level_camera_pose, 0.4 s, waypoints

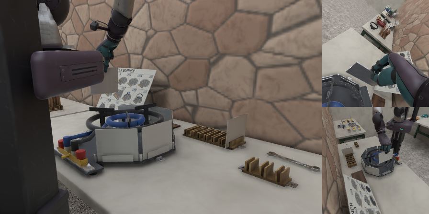R -240 74 1097, -4 100 5, -68 -6 73, 0, tips 15 40 124, 24 52 126, 6 53 125, -10 43 56, -22 42 51. Base. Camera 1189, 0 22 98, 100 2 0
R440519524496600505432494573000t500500500i500500500m500500500r500500500l500500500 B500500500

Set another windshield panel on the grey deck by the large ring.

R432548526495600506432493573000t503517494i497491496m499493497l501499500
